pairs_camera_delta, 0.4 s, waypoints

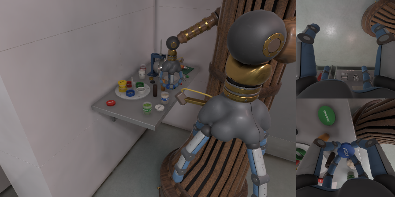R 148 -92 1371, 0 85 53, -1 53 -85, 53, tips 0 -35 178, 37 0 178, 0 38 178, -36 0 178. L 168 145 469, 1 85 53, -33 -50 80, 195, tips 0 110 179, 110 0 179, 0 -110 179, -110 0 179. Base. Camera 733, -1 -85 -53

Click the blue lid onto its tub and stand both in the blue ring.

R: position x=-33 y=+7 z=-69 rotation rx=+0.0 ry=-1.8 rz=-1.3 grip=-15 thumb thumb_x=+0 thumb_y=+10 thumb_z=-4 index index_x=-13 index_y=+0 index_z=-5 middle middle_x=+0 middle_y=-15 middle_z=-5 ring ring_x=+15 ring_y=+0 ring_z=-6 | L: position x=+0 y=+0 z=+0 rotation rx=-0.1 ry=+0.0 rz=+0.0 | base forward=+0 left=+0 turn_left=+0.0
